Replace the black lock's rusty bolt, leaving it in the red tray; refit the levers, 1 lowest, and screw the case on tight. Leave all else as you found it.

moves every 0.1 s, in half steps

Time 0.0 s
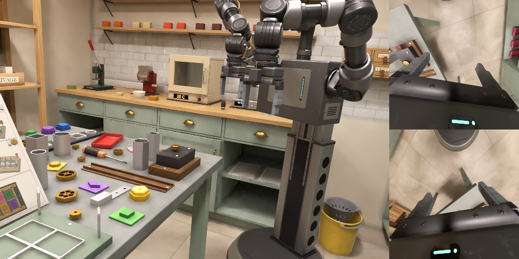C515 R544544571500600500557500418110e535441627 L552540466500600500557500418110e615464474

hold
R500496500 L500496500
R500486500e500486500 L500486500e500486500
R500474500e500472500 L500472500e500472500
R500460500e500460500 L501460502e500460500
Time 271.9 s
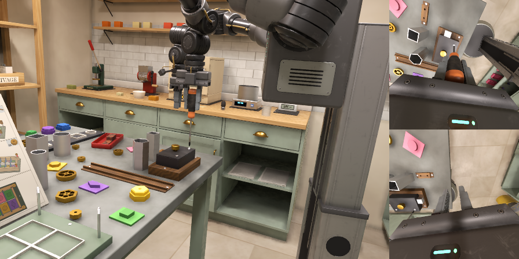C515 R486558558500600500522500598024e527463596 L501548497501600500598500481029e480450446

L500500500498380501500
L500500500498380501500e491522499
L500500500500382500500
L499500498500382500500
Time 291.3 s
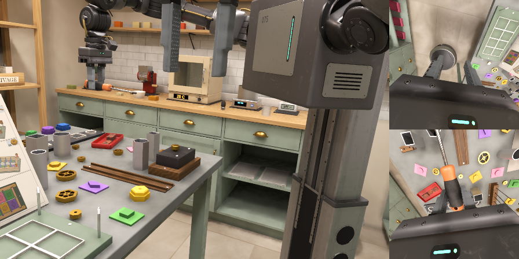C515 R420536494500600500461500408033e462458538 L501509332500600500410500543050e556431309

L496498506
hold
hold
hold
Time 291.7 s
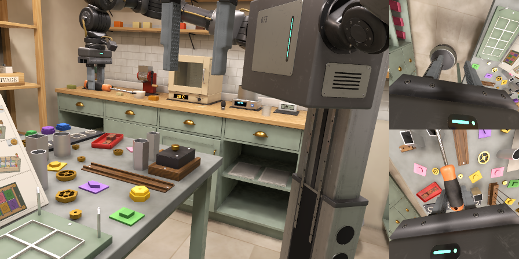C515 R420536496500600500461500408033e462459537 L500509333500600500410500543050e557431309

R502498499500502500500
R502498499
hold
hold
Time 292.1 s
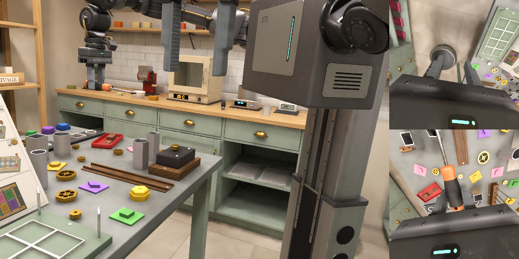C515 R420536495500600500460500408033e462459538 L500509333500600500410500543050e557431309

hold
hold
R497516508
R492538516e500508504
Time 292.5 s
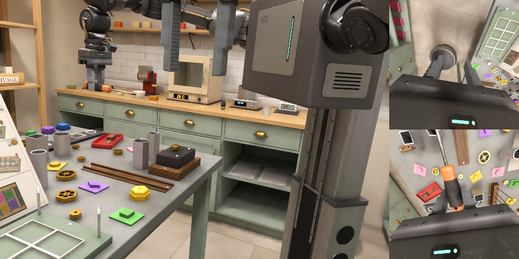C515 R419538496500600500460500408033e462459538 L500509333500600500410500543050e557431309

R482574535500502500500e499516507
R474600547500504500500e496538510
R473622555500504500500e492574516
R473626550500504500500e490582508
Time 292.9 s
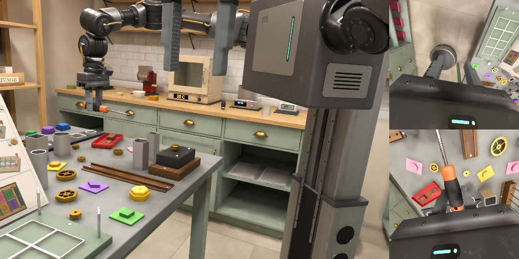C515 R414559506501600500458500409033e461467539 L500509333500600500410500543050e557431309

R481626538
R488622522e494590492
R495614509e499586487
R502608504
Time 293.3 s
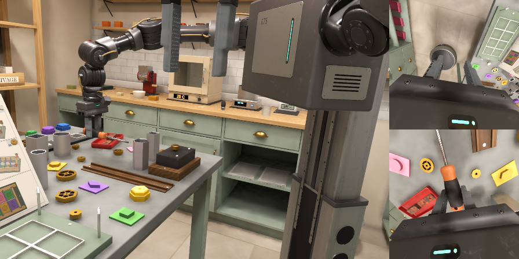C515 R412584510501600500457501410033e459485538 L500508333500600500410500543050e557431309

R500590500
R502574499
R499548498
R502534499
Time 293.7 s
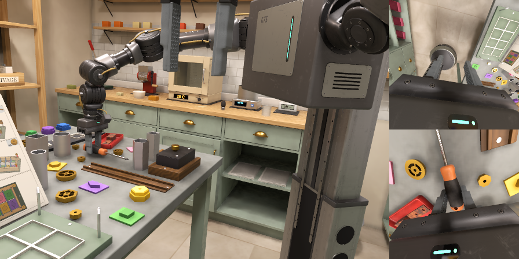C515 R412598510500600500457500410033e459496533 L500509333500600500410500543050e557431309

R502520499
R501512502
R500504500
R500502500
hold
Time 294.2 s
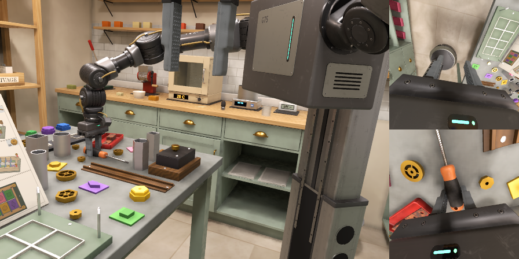C515 R412600510500600500457500410033e459499532 L500509333500600500410500543050e557431309

hold
R500502500500500500511
hold
hold
hold
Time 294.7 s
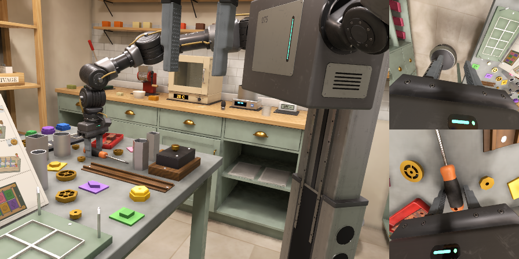C515 R412601510500600500457501410044e459499532 L500509333500600500410500543050e557431309

R500494500
R500486500
R500468500
R500448500500502500500
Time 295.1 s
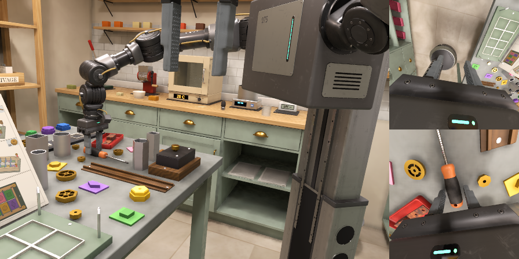C515 R412596510500600500457500410044e459497533 L500509333500600500410500543050e557431309

R500424500
R500400500
R501386502
R502378499e503422523
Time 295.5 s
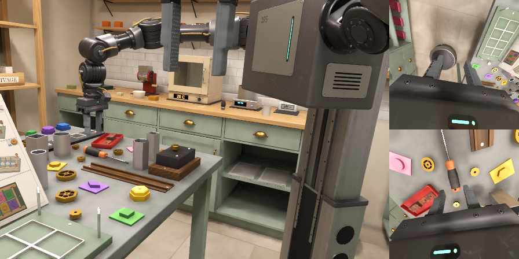C515 R412576510500600500456500410044e460485539 L500509333500600500410500543050e557431309

R502380499
R500384500e508420508
R500406500e507432501
R500434500e506450500
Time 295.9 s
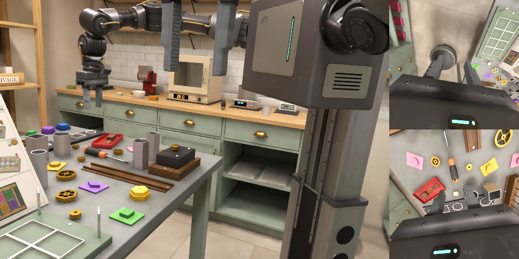C515 R412554510500600500456500410044e461469542 L500509333500600500410500543050e557431309

R500464500
R500486500
hold
hold
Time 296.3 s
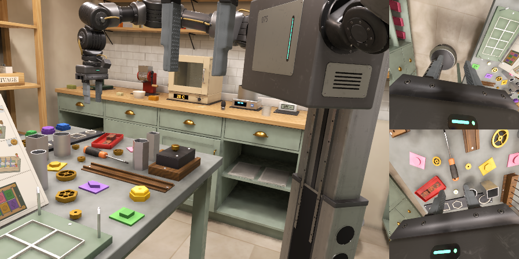C515 R412551510500600500456500410044e461466541 L500509333500600500410500543050e557431309

hold
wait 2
R501502502
hold
hold
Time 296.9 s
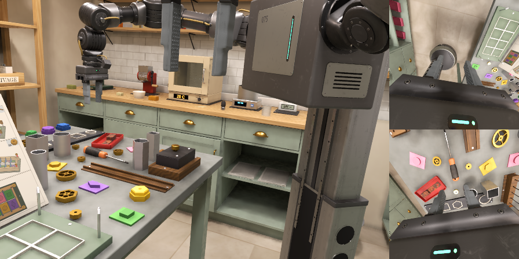C515 R412551510500600500456500410044e461466541 L500509333500600500410500543050e557431309

hold
hold
hold
hold
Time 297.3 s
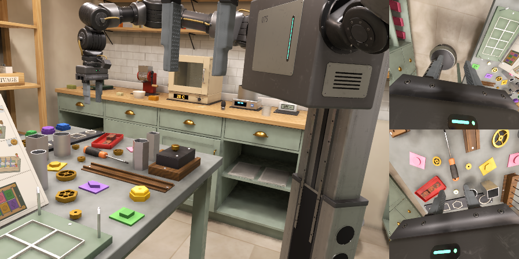C515 R412551510500600500456500410044e461466541 L500509333500600500410500543050e557431309

hold
hold
hold
hold
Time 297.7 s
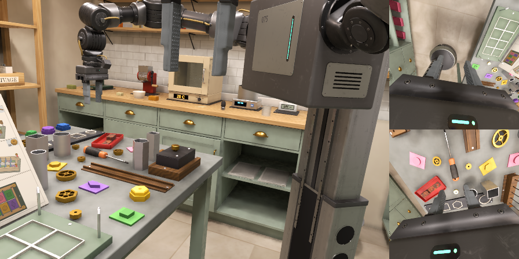C515 R412551510500600500456500410044e461466541 L500509333500600500410500543050e557431309

done
